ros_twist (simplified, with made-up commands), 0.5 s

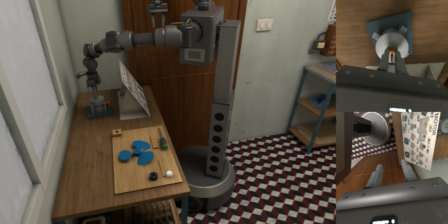R 312 45 533, 0 0 -100, 82 58 0, 48. L 662 301 131, 0 0 -100, 28 -96 0, 15. Base. Camera -280 1459 842, 30 -80 -52, -94 -35 -2

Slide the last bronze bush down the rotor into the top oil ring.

right_twist: {linear: {x: 0.000, y: 0.000, z: 0.000}, angular: {x: 0.00, y: 0.00, z: 0.00}}
right_gripper: {position: 0.048}
left_twist: {linear: {x: -0.004, y: -0.004, z: 0.000}, angular: {x: 0.03, y: -0.06, z: 0.00}}
left_gripper: {position: 0.011}
cmd_vel: {linear: {x: 0.000, y: 0.000}, angular: {z: 0.000}}
